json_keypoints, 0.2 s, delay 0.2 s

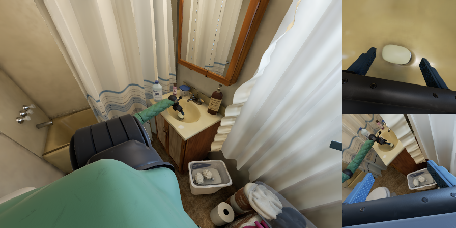R 613 -52 1211, 22 82 -53, 83 -44 -33, 110. L 669 777 730, 47 1 -88, 1 -100 -1, 90. Camera 100 72 1495, 41 63 -66, 84 -54 0
{"right": {"points": [586.5, -150.6, 1274.7, 559.0, -23.7, 1232.7, 667.5, -81.0, 1189.7]}, "left": {"points": [612.7, 775.8, 836.3, 669.8, 721.9, 730.0, 668.3, 832.3, 730.6]}}

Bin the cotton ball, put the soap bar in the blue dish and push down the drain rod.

{"right": {"points": [586.6, -150.5, 1274.5, 559.1, -23.5, 1232.6, 667.6, -80.8, 1189.6]}, "left": {"points": [618.7, 779.8, 799.1, 674.8, 724.7, 693.0, 674.8, 835.2, 693.2]}}
